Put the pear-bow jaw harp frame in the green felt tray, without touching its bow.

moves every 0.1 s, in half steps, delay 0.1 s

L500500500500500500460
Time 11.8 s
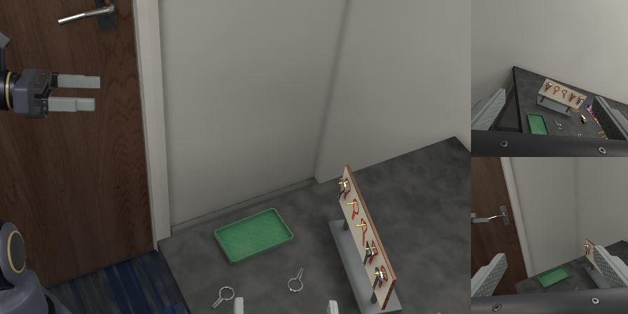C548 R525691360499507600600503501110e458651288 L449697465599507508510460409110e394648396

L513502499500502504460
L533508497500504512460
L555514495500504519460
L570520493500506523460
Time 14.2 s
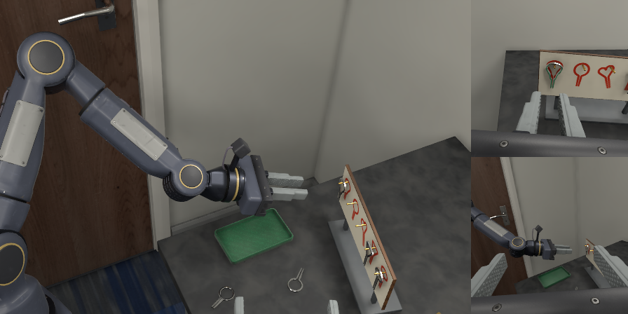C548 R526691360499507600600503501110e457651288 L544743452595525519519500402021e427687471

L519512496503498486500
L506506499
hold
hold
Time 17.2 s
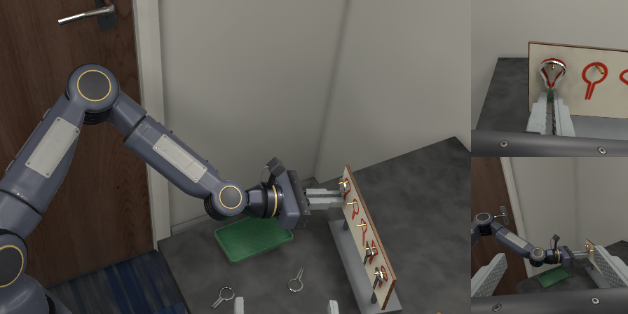C548 R525691360499507600600503501110e457651288 L563752454596517520520500402006e443707474

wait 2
L497494499
L495492499
L487492498
L479494496
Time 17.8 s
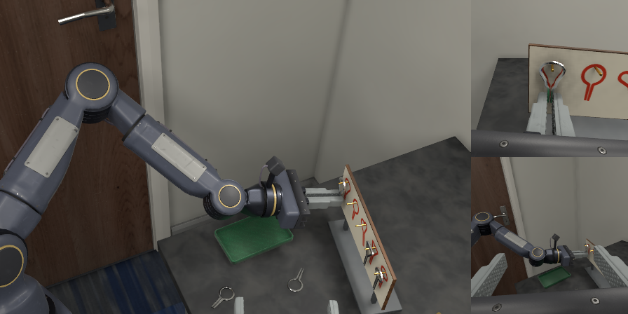C548 R525691360499507600600503501110e457651288 L562751454596517520520500402006e443706474

L471494494e487484501
L468496493498498501500
L471498494497496511500
L474502495496494521500
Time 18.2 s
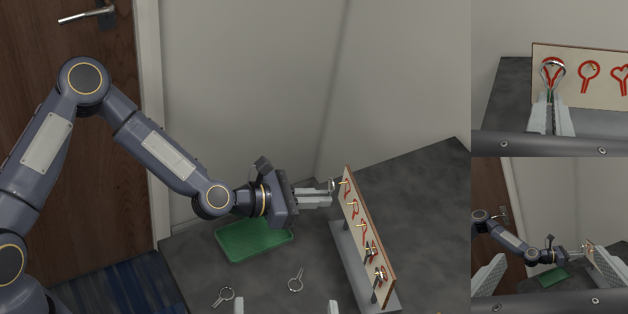C548 R525691360499507600600503501110e457651288 L556751453596519520521499402006e440703475

L471502494494492529500
L466506494491492536500
L464506494489490537500
L461506493489490537500
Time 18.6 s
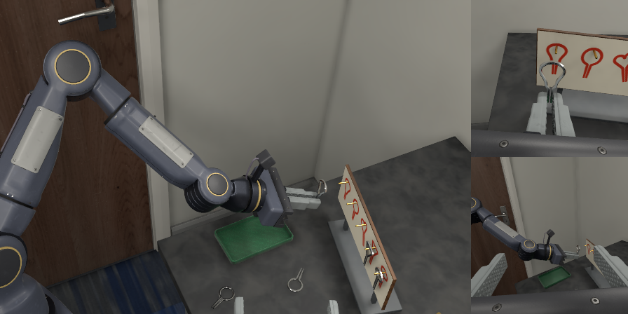C548 R525691360499507600600503501110e457651288 L550752452588541524526500404006e438688467

L461506493489490537500
L461506493488490535500
L458506492487490536500
L458506492487490536500
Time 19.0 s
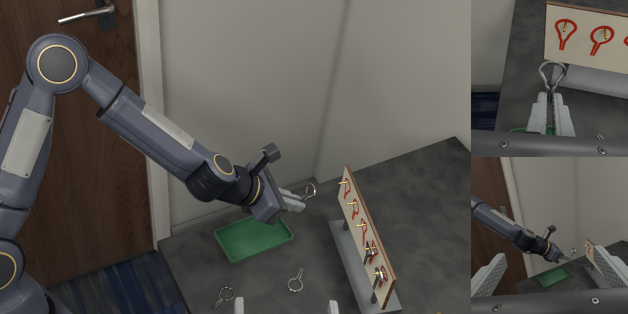C548 R525691360499507600600503501110e457651288 L541753451572564526533500406006e437672454

L459510490485492534500
L459514490484492535500
L460516487482494536500
L460516487484494535500
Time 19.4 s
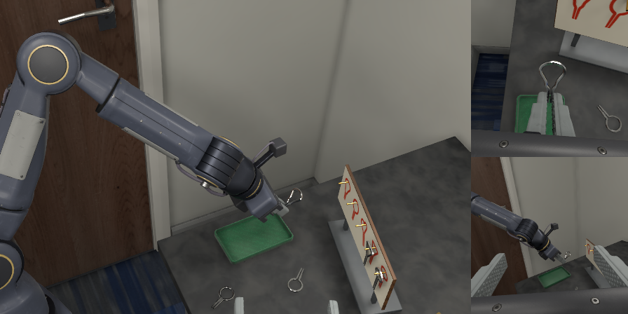C548 R525691360499507600600503501110e457651288 L533756449552583521539499408006e436668449

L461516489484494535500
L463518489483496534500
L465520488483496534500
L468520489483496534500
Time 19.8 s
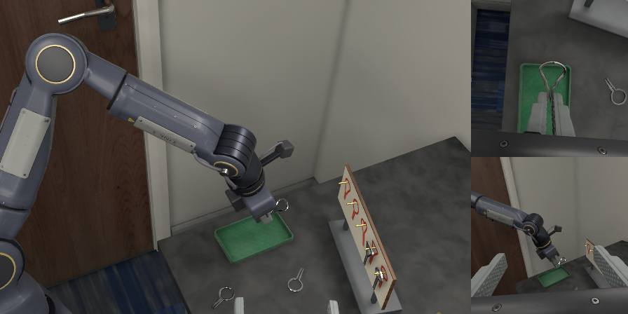C548 R525691360499507600600503501110e457651288 L525760446528595511543498410006e438671453

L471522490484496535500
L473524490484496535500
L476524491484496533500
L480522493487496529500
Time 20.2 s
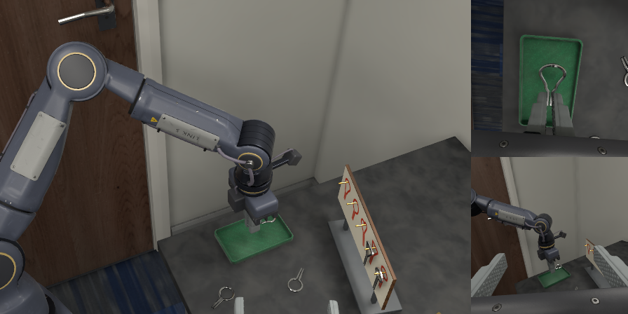C548 R526691360499507600600503501110e457651288 L519765444502600499546499411007e445678455

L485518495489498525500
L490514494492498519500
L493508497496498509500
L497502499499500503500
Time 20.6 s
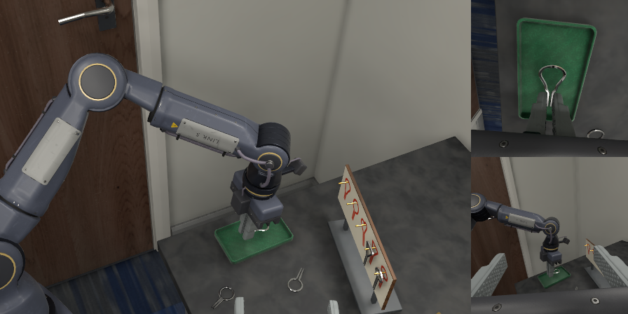C548 R526691360499507600600503501110e457651288 L517769443485599492548500412007e451684456

hold
hold
hold
L497502499
L497506499
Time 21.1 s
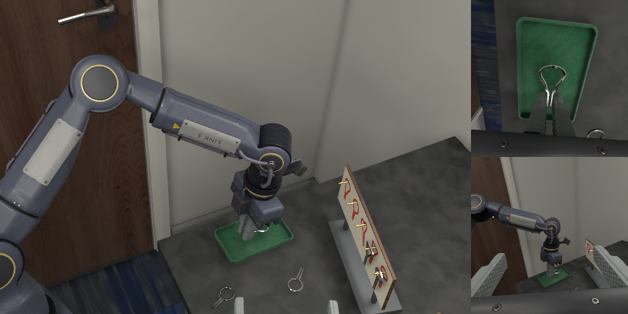C548 R525691360499507600600503501110e457651288 L516769443485598492548500412007e452685456

L497510499
L498510501
L498510501
L500510500
